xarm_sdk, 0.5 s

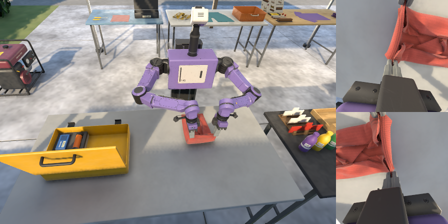R 543 -59 123, 10 11 -99, 99 2 11, 4. L 539 91 124, 11 -11 -99, -99 -3 -11, 4. Base. Camera 1225 -284 999, -71 8 -70, 8 100 3
right.set_servo_cartesian([542.9, -58.8, 122.7, 173.8, -6.0, 91.7])
right.set_gripper_position(39)
left.set_servo_cartesian([539.1, 91.0, 123.6, -173.7, -6.2, -89.2])
left.set_gripper_position(41)
base.move(0.0, 0.0, 0.0)

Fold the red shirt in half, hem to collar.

right.set_servo_cartesian([502.1, -60.7, 150.5, 167.8, -6.2, 92.3])
right.set_gripper_position(0)
left.set_servo_cartesian([499.7, 90.3, 150.5, -167.7, -6.0, -89.8])
left.set_gripper_position(0)
